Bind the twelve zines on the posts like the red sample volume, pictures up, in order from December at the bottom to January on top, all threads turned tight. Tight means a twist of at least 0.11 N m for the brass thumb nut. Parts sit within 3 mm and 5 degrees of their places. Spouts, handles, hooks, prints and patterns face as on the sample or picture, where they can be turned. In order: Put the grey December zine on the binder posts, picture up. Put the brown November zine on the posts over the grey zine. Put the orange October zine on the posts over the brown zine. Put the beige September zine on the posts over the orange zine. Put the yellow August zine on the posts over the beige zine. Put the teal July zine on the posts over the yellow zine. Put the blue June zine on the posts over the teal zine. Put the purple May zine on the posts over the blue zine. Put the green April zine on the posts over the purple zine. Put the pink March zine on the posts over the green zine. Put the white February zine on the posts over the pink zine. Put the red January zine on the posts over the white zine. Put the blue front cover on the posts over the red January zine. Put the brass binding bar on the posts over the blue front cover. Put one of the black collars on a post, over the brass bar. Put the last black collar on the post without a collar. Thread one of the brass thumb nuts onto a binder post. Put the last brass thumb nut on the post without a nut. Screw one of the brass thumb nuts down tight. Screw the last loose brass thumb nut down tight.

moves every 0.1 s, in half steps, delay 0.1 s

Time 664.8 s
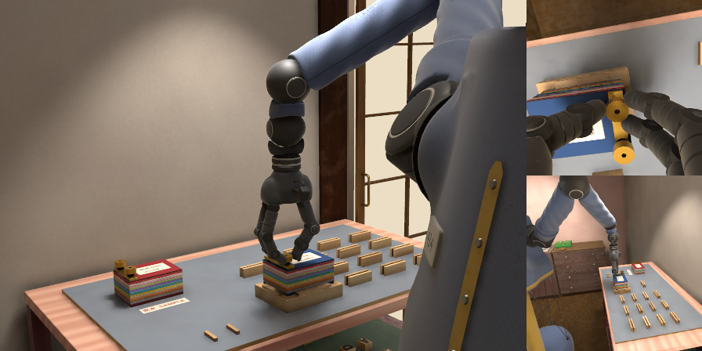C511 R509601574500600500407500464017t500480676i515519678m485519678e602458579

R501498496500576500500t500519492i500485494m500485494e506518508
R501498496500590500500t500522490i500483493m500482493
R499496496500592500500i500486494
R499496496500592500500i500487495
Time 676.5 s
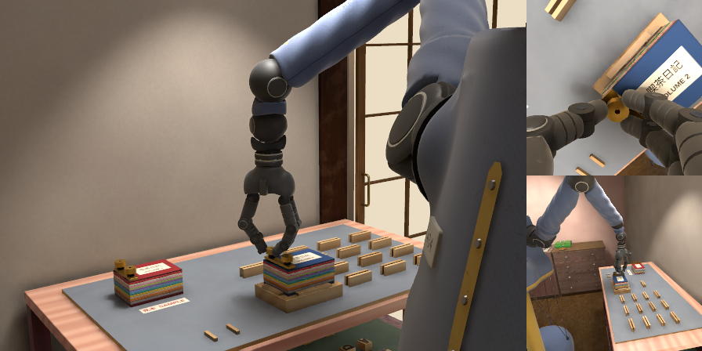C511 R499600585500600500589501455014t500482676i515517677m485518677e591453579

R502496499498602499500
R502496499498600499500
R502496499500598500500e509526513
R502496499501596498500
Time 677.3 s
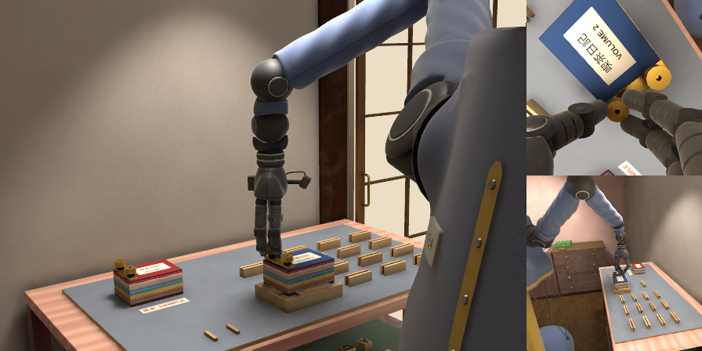C511 R500600586500600500467500406014t500482676i515517677m485518677e596460582

R503496497500598500500e507526511
R501496496500598500500
R501496498500598500500
R501496498498596499500
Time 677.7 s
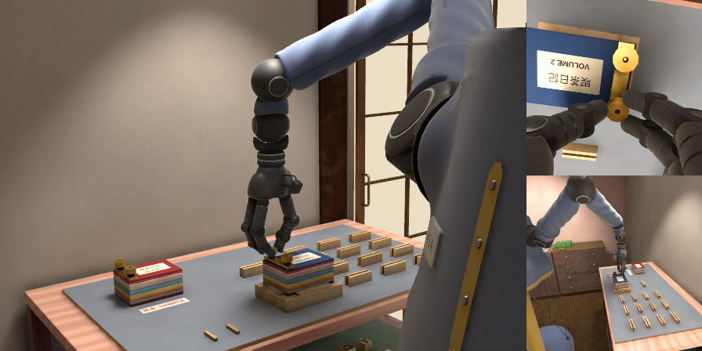C511 R501600585500600500413500451014t500482676i515517677m485518677e598464583

R501496496498596499500
R501496496500598500500
R499496496501598498500
R499496496500598500500t500509497
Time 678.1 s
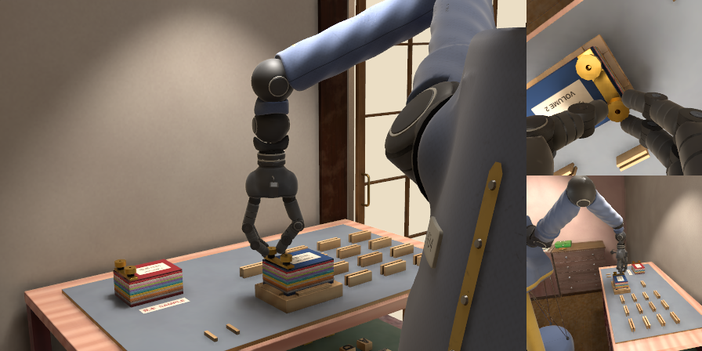C511 R501600585500600500402500519013t500482676i515517677m485518677e599467584

R499496496500598500500t500504498i500498499m500497499e505524510
R501494498500598500500t500499500i500501500m500501500
R501496498498580499500t500498500i500502500m500502500
R501496498500542500500t500497500i500503500m500503500
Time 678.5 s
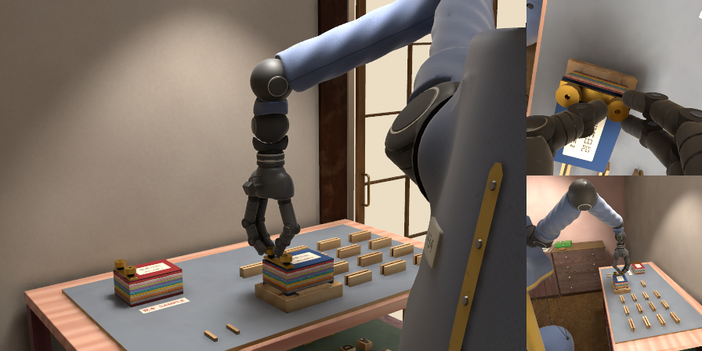C511 R500600585500600500437500578016t500480676i515518677m485519677e601471586

R501496498500512500500t500497500i500504500m500504500
Rm500503500
R501498498500500500500
Rt500498500
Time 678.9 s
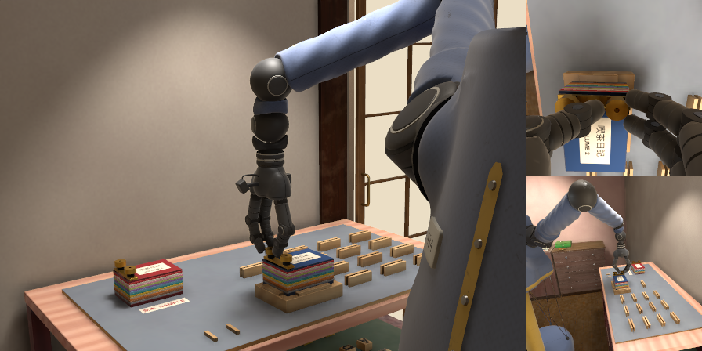C511 R500600585500600500446500584023t500477676i515522677m485523677e601471586

R501498498500482500500t500498500i500501500m500501500
R502496499500444500500i500502501m500502501
R502496499502416501500t500498501
R502496499502404501500
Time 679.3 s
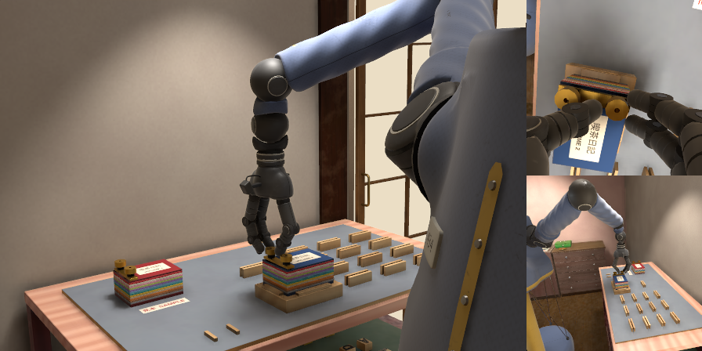C511 R501600585500600500421500561026t500475676i515524678m485524678e600469585

R502496499500402500500e494492498
R502496501500402500500
R500496500500402500500
R500496500502402501500
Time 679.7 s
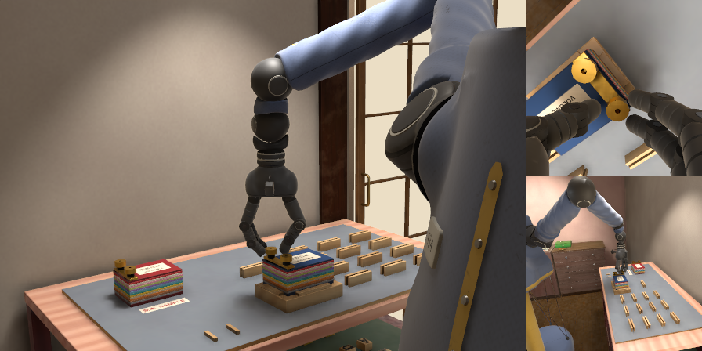C511 R501600585500600500400500495028t500474677i515524678m485524678e599466584

R500496500502404501500
R500496500500404500500
R500496500500402500500
R498496499500402500500e492492500
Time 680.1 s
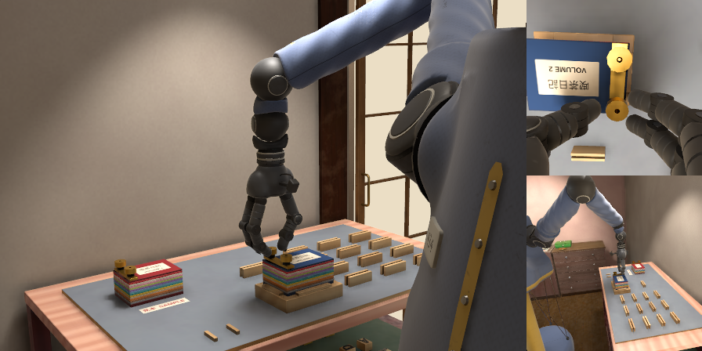C511 R501600585500600500428500431028t500474677i515524678m485524678e597462582

R498496499500402500500
R499496498500402500500
R501496498502402501500
R499496498501404502500
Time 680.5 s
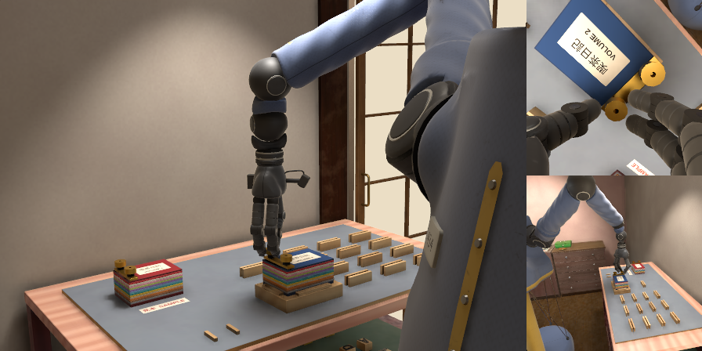C511 R500599586500600500491500400028t500474677i515524678m485524678e595459581

R499496498499402502500
R499498498500400500500
R499498498502398501500
R501498498502398501500
